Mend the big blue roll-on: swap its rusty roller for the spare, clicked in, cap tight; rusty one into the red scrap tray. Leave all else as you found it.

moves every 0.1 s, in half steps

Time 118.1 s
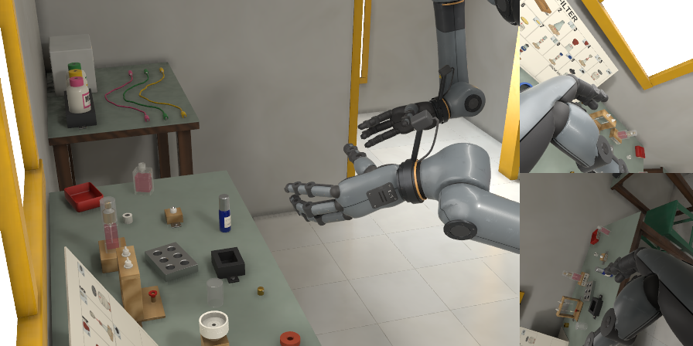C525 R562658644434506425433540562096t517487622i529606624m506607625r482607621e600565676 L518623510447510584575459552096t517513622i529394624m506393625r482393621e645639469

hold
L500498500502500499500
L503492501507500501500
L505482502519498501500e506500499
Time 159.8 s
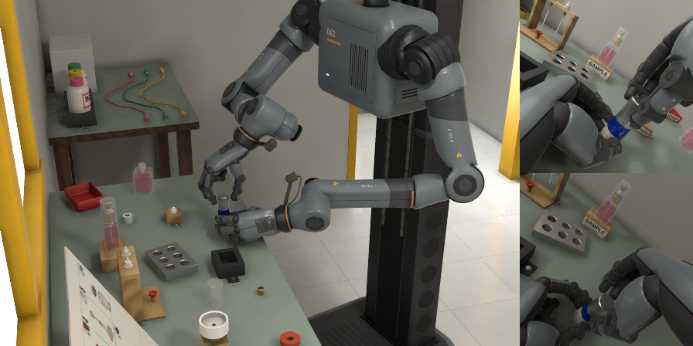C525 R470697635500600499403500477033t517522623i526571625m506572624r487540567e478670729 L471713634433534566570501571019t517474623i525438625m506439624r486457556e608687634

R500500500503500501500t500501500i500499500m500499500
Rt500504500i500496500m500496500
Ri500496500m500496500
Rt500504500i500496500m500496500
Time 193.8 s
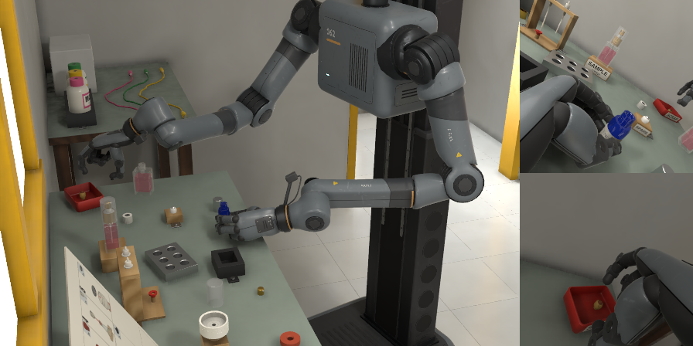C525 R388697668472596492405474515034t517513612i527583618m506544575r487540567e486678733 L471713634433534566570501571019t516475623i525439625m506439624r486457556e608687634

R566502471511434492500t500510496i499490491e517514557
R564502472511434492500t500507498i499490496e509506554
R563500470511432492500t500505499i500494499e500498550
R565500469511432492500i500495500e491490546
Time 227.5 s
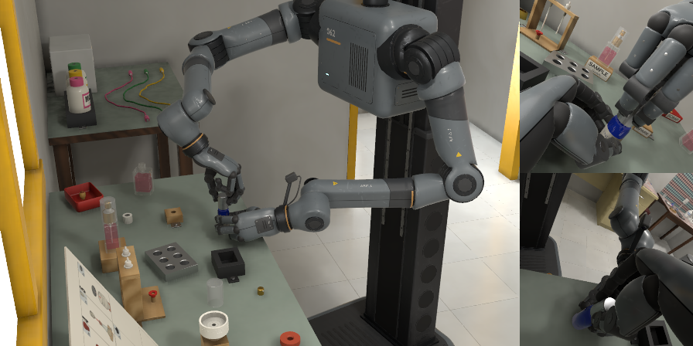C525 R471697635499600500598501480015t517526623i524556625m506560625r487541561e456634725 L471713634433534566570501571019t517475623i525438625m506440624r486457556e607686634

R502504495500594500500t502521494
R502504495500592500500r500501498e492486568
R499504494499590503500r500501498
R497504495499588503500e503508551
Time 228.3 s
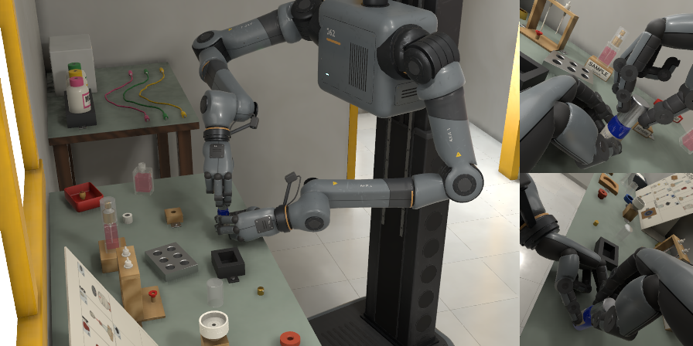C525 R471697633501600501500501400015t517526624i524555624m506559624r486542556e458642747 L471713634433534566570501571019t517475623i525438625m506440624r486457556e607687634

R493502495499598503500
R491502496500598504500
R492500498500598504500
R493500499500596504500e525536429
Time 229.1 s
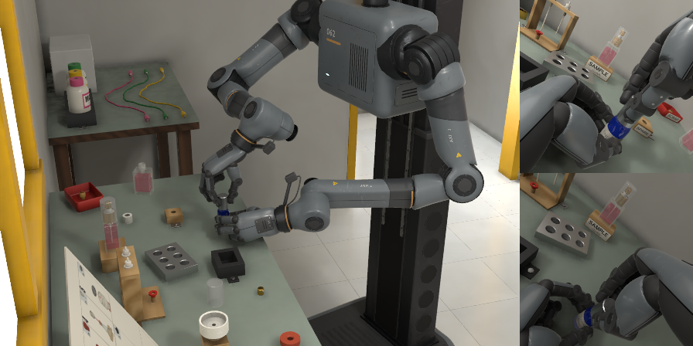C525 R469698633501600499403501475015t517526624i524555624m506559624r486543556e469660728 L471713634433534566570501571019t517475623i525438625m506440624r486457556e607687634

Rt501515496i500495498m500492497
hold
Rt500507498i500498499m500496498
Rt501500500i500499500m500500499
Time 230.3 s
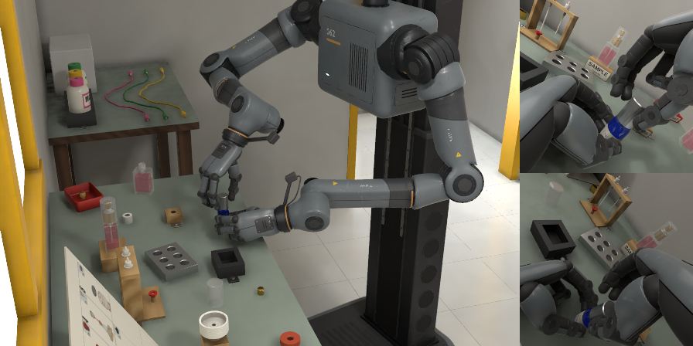C525 R469698632500600501437501423038t517517623i526570624m506571624r487540562e462652740 L471713634433534566570501571019t517475623i525438625m506440624r486457556e607687634

R505500502501394497500t500504500r500500504e469432544
R505500502500394496500t500505500
R504502503500400496500t500504500r500500501
R501500502500408496500r500500501
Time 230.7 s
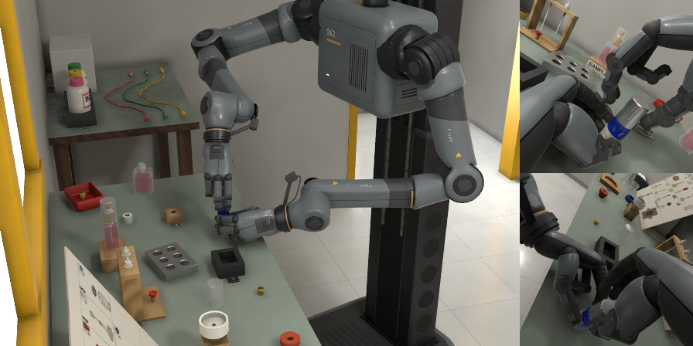C525 R471698633499600501509501400035t517520623i526572624m506572624r487540566e456637745 L471713634433534566570501571019t516475623i525438625m506439624r486457556e607687634

R499500503500412496500t500503500
R501498502500414496500
R504498503500412496500
R502496504500404496500t500502500
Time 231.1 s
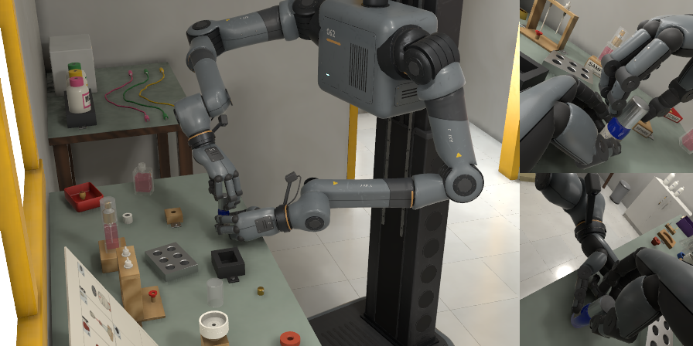C525 R470698634499600500568501426033t517522623i526572624m506572624r487540567e454631737 L471713634433534566570501571019t516475623i525439625m506439624r486457556e608687634

R499496503501398497500
R499498503501394497500t500500501
R499498503503394496500t500499500
R496498502503394496500e531492399
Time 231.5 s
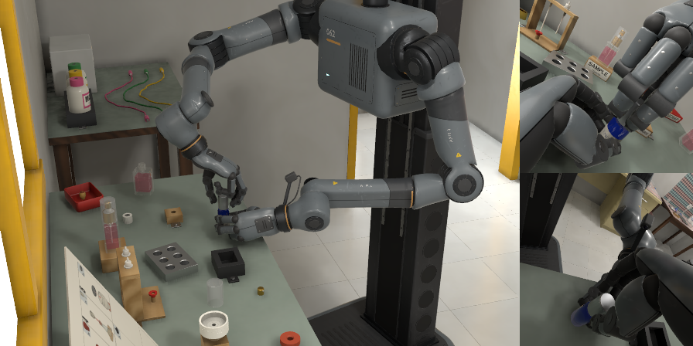C525 R470698635500600499600500494033t517523624i526572624m506572624r487540567e458633718 L471713634433534566570501571019t516475623i525439625m506439624r486457556e608687634

R494498501504394498500
R496498502502426499500
R500500500502468499500
hold
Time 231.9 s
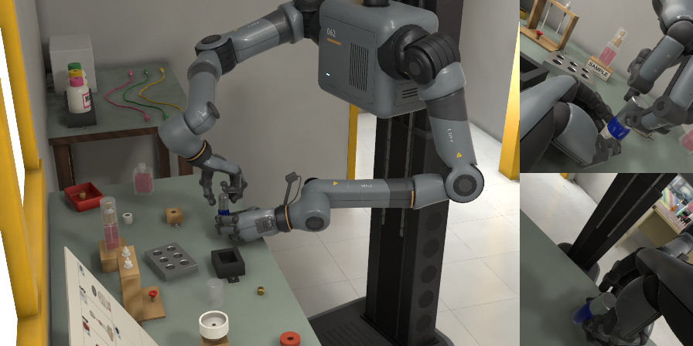C525 R469698635500600500589500546033t517522623i526572624m506572624r487540567e463632705 L471713634433534566570501571019t516475623i525439625m506439624r486457556e607687634

hold
hold
hold
Rt500504500i500497500m500496500
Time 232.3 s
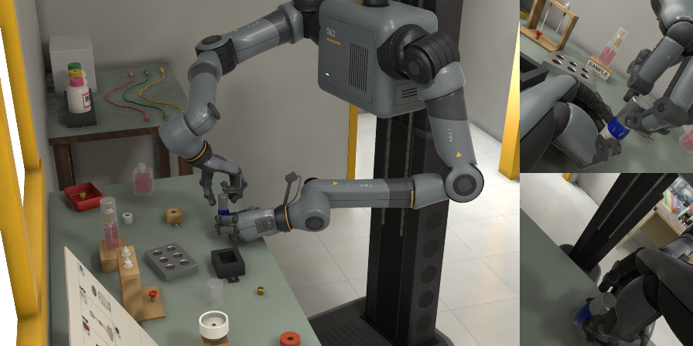C525 R469698635500600500588500547033t517522623i526572624m506572624r487540567e463632704 L471713634433534566570501571019t516475623i525439625m506439624r486457556e607687634

Rt500505500i500496500m500495500
Ri500496500m500495500
Rt500504500i500496500m500495500
Rt500503500i500496500m500495500
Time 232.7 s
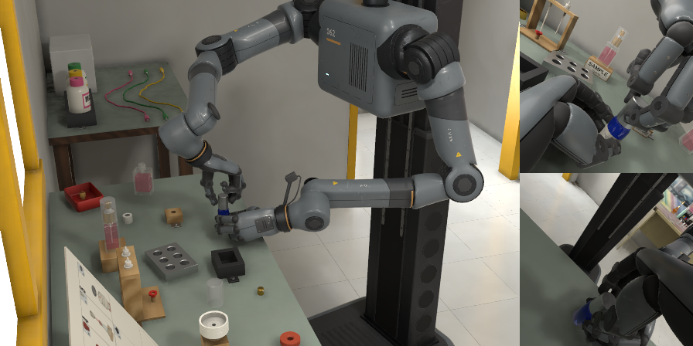C525 R469698635500600500588500547024t517527623i525567624m506566624r487540567e463632704 L471713634433534566570501571019t516475623i525439625m506439624r486457556e607687634

Rt500503500i500496500m500495500
Rt500504500i500498500m500501500 Lt507455478
Rt500504499m500498499
Rt501511496i500495498m500494497r500500497
Rt502517494i499492497m500490496
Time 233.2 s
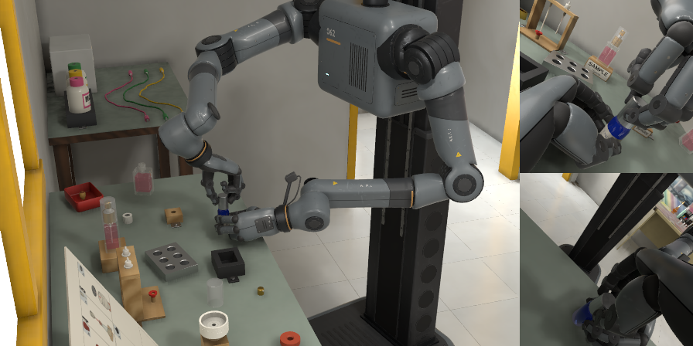C525 R469698635500600500588500547017t517530623i525564624m506563624r487540565e463632704 L471713634433534566570501571019t516475623i525439625m506439624r486457556e607687634

R500500500500504500500t501512496i499493498m500493497r500500497
R500500500500518500500t501512497m500493498r500500497
R501500502500536500500r500500497
R499500503501556502500r500500497e478502548
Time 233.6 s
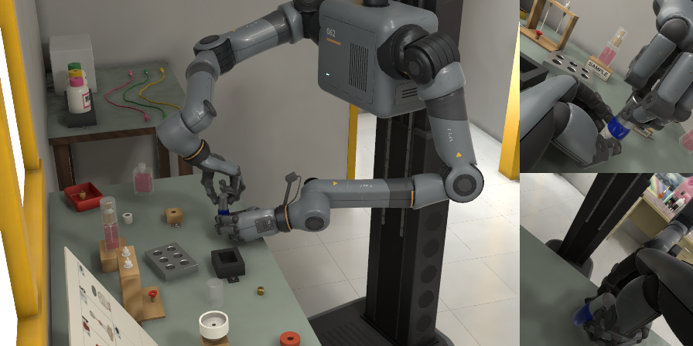C525 R469698635500600500596500528017t517530623i525564624m506563624r487541561e462633707 L471713634433534566570501571019t516475623i525439625m506439624r486457556e607687634

R499502503499574503500
R501502502499586503500t502515496i499493498m500492497r500501497e472500582
R501502502498594501500t502517495i499492498
R501504502498596501500t502519494i499491497m500490496r500501498
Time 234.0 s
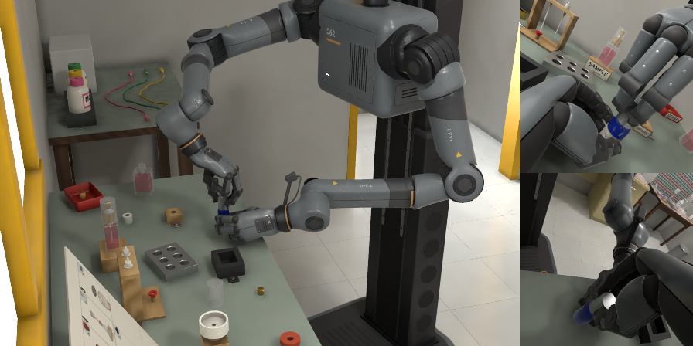C525 R469698635499600500593501463016t517531623i525564624m506563624r487541558e456633724 L471713634433534566570501571019t516475623i525438625m506439624r486457556e607687634

R501504502498596501500r500501498e486490587
R501504502499594503500
R498504501499590503500m500491496r500501499
R500504500498586501500e503504555
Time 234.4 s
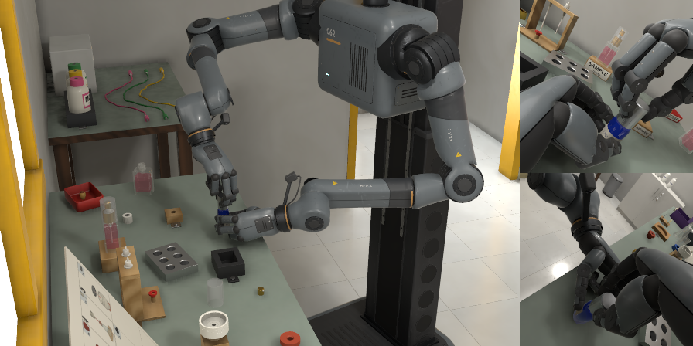C525 R469698635499600501548501412016t517531623i525563624m506562624r486543556e454630741 L471713634433534566570501571019t516475623i525438625m506439624r486457556e607687634

R501504502498586501500e512534551
R501504502499588503500
R502504499499592503500
R501502497499596503500
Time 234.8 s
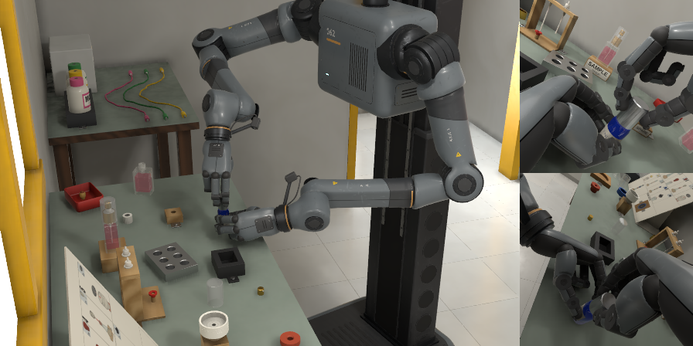C525 R470698636501600501483501401016t517531623i525563624m506562624r486543556e457639748 L471713634433534566570501571019t516475623i525439625m506439624r486457556e607687634

R501502497497598504500
R501502497497598504500
R502500499499596503500
R501500497502596504500e525544425
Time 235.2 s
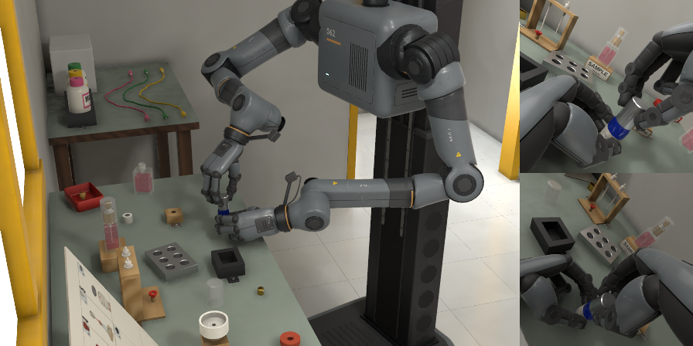C525 R470698635501600499428500431016t517531623i525563624m506562624r486543556e464654742 L471713634433534566570501571019t516475623i525439625m506439624r486457556e607687634

R501500497502598504500e525532416
R502500499502576504500
R502498499501536502500
R500498500501510502500
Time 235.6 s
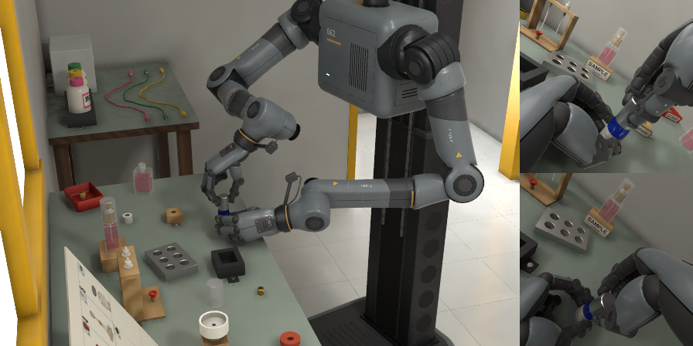C525 R470698635501600500403501476016t517531623i525563624m506562624r486543556e468660729 L471713634433534566570501571019t516475623i525439625m506439624r486457556e608687634

hold
hold
hold
hold
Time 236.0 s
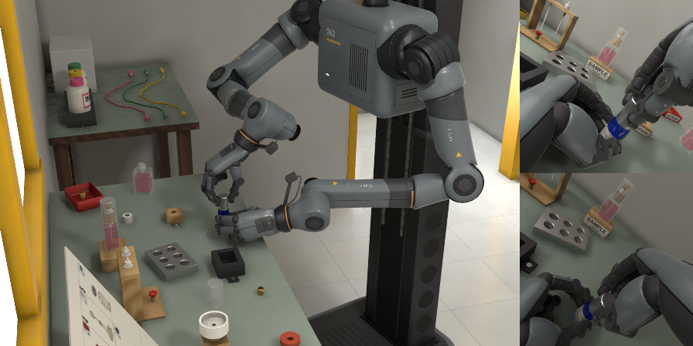C525 R470698635500600500403500476016t517531623i525563624m506562624r486543556e468660728 L471713634433534566570501571019t516475623i525439625m506439624r486457556e608687634

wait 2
Rt502510497i500496499m500495498
R500498500500498500500t500499500i500499500m500499500
Ri500501500m500501500
R500498500500494500500t500499500i500501500m500502500
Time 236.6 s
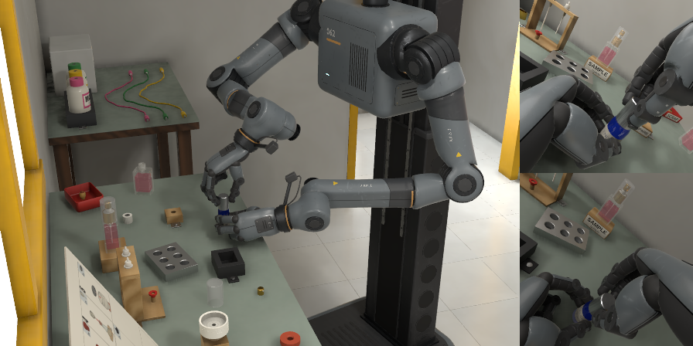C525 R470698635500600500403500475020t517529623i525565624m506564625r486543556e468660729 L471713634433534566570501571019t516475623i525439625m506439624r486457556e608687634

R500500500500478500500t500499500i500502500m500502500
R499500503499458498500t500498500i500503500m500502500
R499502503501430497500t500494500i501506500m500507500r500499504e471464559
R499502503501408497500m500506500r500499505
